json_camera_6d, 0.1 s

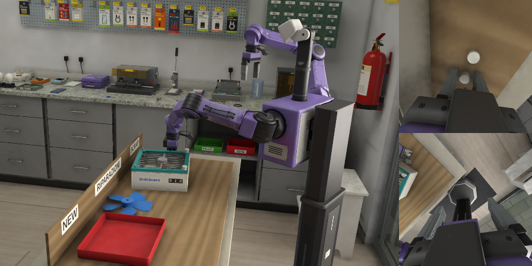R 252 -282 2011, -5 95 31, 66 -20 73, 94. L -139 142 2024, -6 95 30, 2 -30 95, 36. Base. Camera 787, 5 -95 -31
{"right": {"position": [0.252, -0.282, 2.011], "rotation": [-0.752, -0.237, 0.615, 0.658, -0.201, 0.726], "gripper": 0.094}, "left": {"position": [-0.139, 0.142, 2.024], "rotation": [-0.998, -0.058, -0.003, 0.015, -0.304, 0.953], "gripper": 0.036}, "base": [0.000, 0.000, 0.000]}

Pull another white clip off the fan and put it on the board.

{"right": {"position": [0.251, -0.282, 2.012], "rotation": [-0.752, -0.237, 0.615, 0.658, -0.200, 0.726], "gripper": 0.094}, "left": {"position": [-0.139, 0.142, 2.024], "rotation": [-0.998, -0.056, -0.002, 0.015, -0.303, 0.953], "gripper": 0.036}, "base": [0.000, 0.000, 0.000]}
